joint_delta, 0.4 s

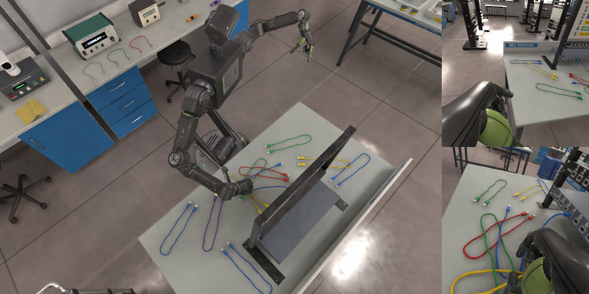R joints 9 58 -1 86 97 -83 -42, 392 -387 84, -25 24 -94, 70 71 -1, 14, tips 17 26 106, 17 67 107, 6 43 75, -10 40 66, -21 39 60. L joints -26 65 54 103 114 -87 5, 332 421 288, -11 -63 -77, -99 17 1, 72, tips 15 12 123, 16 -105 124, 6 -44 75, -10 -40 67, -21 -39 60. Torso joints 451. Base. Camera 604 -819 1322, -30 40 -87, 85 52 -6

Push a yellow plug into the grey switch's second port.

R564490437414510390317501t500500500i500500500m500500500r500500500l500500500 L500500500500500500500501t500500500i500500500m500500500r500500500l501501501 B500500500
